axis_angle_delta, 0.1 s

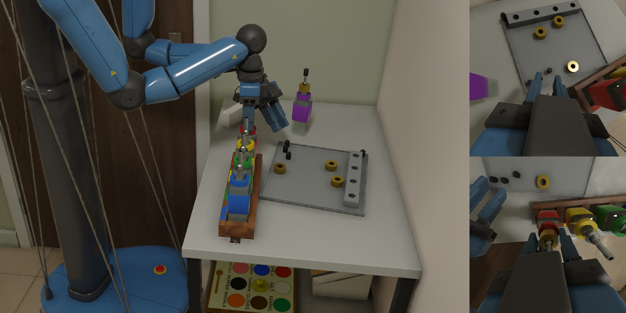R 431 59 162, 0 0 -100, 32 -95 0, 45. L 490 183 97, 61 -27 -74, -41 -91 0, 26. Base. Camera 770 -1067 807, -26 80 -54, 94 33 2

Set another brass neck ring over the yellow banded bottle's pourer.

right position: 0.0 0.0 0.7; rotation: 0.29 -0.96 -0.03 1.3
left position: 0.0 0.0 0.0
base: 0.0 0.0 0.0
